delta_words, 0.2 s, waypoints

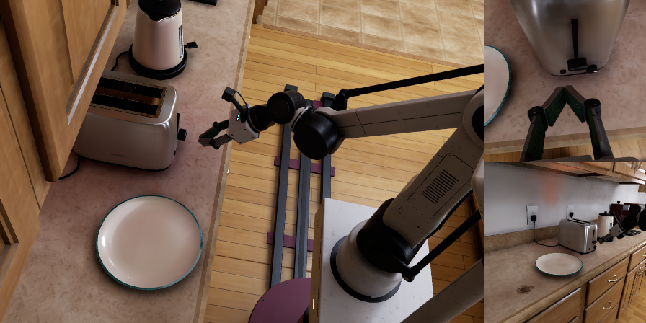R 67 1022 805, -70 71 7, 10 0 100, 0. Camera 1130, 13 80 59, 99 -16 0

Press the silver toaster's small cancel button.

R left 4 down 9 away 1 tipaway 0
